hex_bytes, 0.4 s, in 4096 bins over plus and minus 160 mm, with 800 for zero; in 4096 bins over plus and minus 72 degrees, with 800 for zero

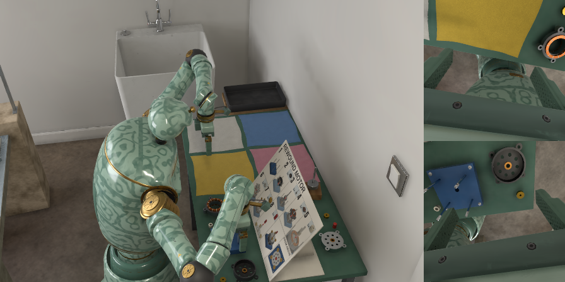R 57 1167 945, -1 100 0, 22 0 -98, 110. L -46 1135 1374, 0 100 0, 13 0 -99, 110. Base. Camera 1335, -2 63 77, 100 2 0

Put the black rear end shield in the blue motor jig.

8528EE9408057F47EA000800800800800800800000800800800
